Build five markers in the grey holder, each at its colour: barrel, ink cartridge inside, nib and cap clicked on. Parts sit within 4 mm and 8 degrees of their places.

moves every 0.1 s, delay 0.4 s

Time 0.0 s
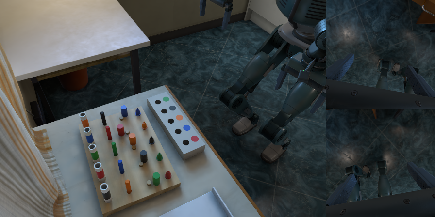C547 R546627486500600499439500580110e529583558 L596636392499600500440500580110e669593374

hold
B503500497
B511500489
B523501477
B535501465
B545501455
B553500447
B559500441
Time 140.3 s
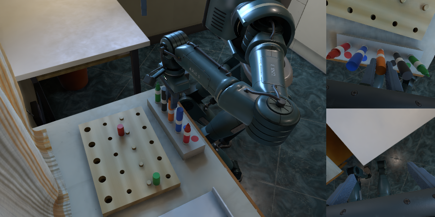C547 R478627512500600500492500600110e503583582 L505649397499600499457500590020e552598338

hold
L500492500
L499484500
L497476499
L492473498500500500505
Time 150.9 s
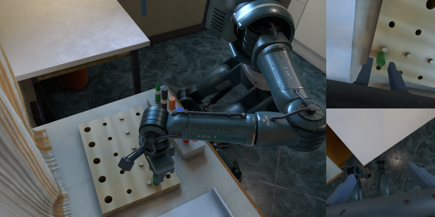C547 R478627512500600500492500600110e503583582 L494664343500600500457500590033e568600337

hold
hold
L500500500500500500477
hold
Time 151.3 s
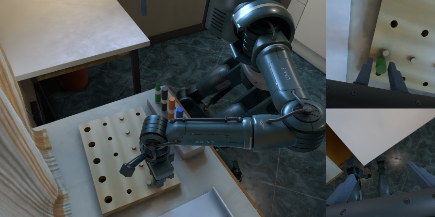C547 R478627512500600500492500600110e503583582 L494669343500600500457500590033e568600337

hold
hold
hold
hold
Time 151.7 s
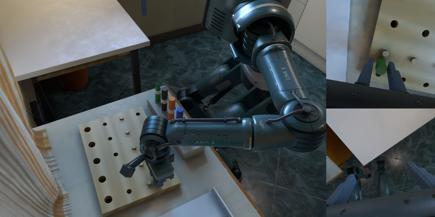C547 R478627512500600500492500600110e503583582 L494669343500600500457500590021e568600337

L500492501
L500481502
L499467506
L499457512
L500454522
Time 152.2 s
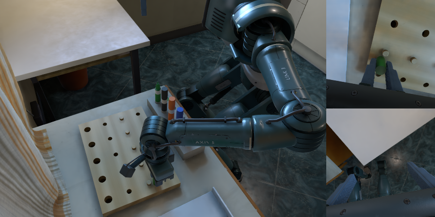C547 R478627512500600500492500600110e503583582 L494669343500600500457500590020e568600337

L500457530
L499462538
L499467545
Re500501500 L500475549e479493501
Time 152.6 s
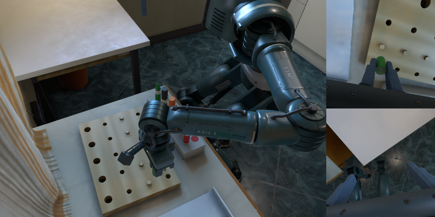C547 R478627512500600500492500600110e503583582 L494654347499600500457500590020e569599337

L500482552e475490503
L500488554
L500495555
L500498556
